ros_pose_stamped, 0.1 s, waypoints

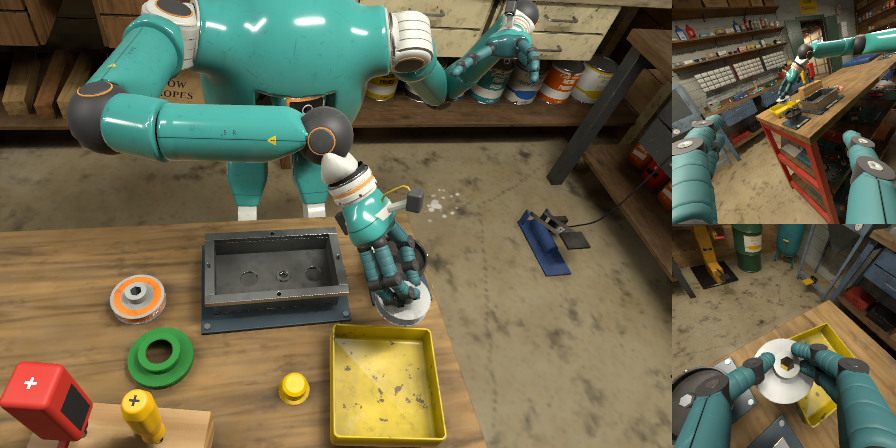R 640 99 130, 55 50 -67, 79 -57 23, 20, tips 0 -18 145, 12 15 145, -12 23 147. L 216 375 198, 81 -58 -7, -56 -74 -37, 126, tips 0 75 145, 12 -74 147, -12 -74 147. Base. Camera 958 -128 665, -62 20 -76, 17 98 13
right_pose: {position: {x: 0.6400, y: 0.0988, z: 0.1300}, orientation: {x: -0.793, y: -0.456, z: -0.396, w: 0.085}}
right_gripper: {position: 0.0205}
right_thumb: {thumb_x: 0.0000, thumb_y: -0.0184, thumb_z: 0.1450}
right_index: {index_x: 0.0115, index_y: 0.0155, index_z: 0.1448}
right_middle: {middle_x: -0.0115, middle_y: 0.0229, middle_z: 0.1472}
left_pose: {position: {x: 0.2165, y: 0.3751, z: 0.1976}, orientation: {x: 0.641, y: -0.353, z: 0.677, w: 0.083}}
left_gripper: {position: 0.1261}
left_thumb: {thumb_x: 0.0000, thumb_y: 0.0752, thumb_z: 0.1454}
left_index: {index_x: 0.0115, index_y: -0.0741, index_z: 0.1465}
left_middle: {middle_x: -0.0115, middle_y: -0.0741, middle_z: 0.1465}
base: {forward: 0.0000, left: 0.0000, turn_left: 0.000}

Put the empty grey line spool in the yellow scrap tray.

right_pose: {position: {x: 0.6859, y: 0.0837, z: 0.1230}, orientation: {x: -0.800, y: -0.442, z: -0.398, w: 0.078}}
right_gripper: {position: 0.0044}
right_thumb: {thumb_x: 0.0000, thumb_y: -0.0137, thumb_z: 0.1437}
right_index: {index_x: 0.0115, index_y: 0.0152, index_z: 0.1449}
right_middle: {middle_x: -0.0115, middle_y: 0.0149, middle_z: 0.1452}
left_pose: {position: {x: 0.2165, y: 0.3752, z: 0.1976}, orientation: {x: 0.640, y: -0.353, z: 0.677, w: 0.083}}
base: {forward: 0.0002, left: 0.0001, turn_left: 0.000}
